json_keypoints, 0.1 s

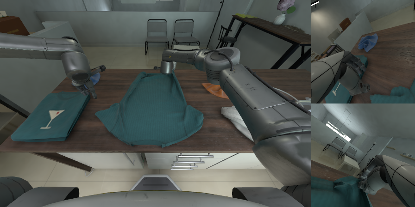R 922 -125 918, 49 -19 -85, 79 -32 52, 0, tips 16 37 134, 25 50 134, 7 53 136, -11 52 132. L 552 353 978, 0 0 -100, -62 -79 0, 40, tips 14 -22 134, 25 -78 135, 6 -78 135, -11 -79 131. Base. Head 0 49. Camera 135 2 1376, 66 0 -75, 0 -100 0
{"right": {"points": [863.2, -101.7, 1019.9, 913.7, -121.5, 912.4, 929.5, -127.8, 922.8], "thumb": [16.4, 37.0, 133.8], "index": [25.1, 50.3, 134.4], "middle": [6.6, 53.4, 136.2], "ring": [-11.1, 52.0, 131.7]}, "left": {"points": [552.7, 353.4, 1098.3, 534.1, 329.7, 978.4, 570.9, 376.6, 978.2], "thumb": [13.9, -22.3, 134.3], "index": [25.2, -78.2, 135.3], "middle": [6.2, -78.1, 134.8], "ring": [-11.2, -79.0, 131.1]}, "base": [0.0, 0.0, 0.000], "head": [0.001, 0.849]}

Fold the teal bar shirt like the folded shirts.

{"right": {"points": [863.8, -76.8, 1022.9, 914.0, -98.3, 915.6, 929.6, -105.1, 926.2], "thumb": [21.3, 77.4, 113.7], "index": [17.7, 29.1, 123.4], "middle": [5.1, 38.9, 127.8], "ring": [-11.1, 51.8, 131.6]}, "left": {"points": [552.6, 353.4, 1098.4, 533.9, 329.6, 978.5, 570.9, 376.6, 978.3], "thumb": [13.7, -21.8, 134.3]}, "base": [0.0, 0.1, 0.000], "head": [0.002, 0.849]}
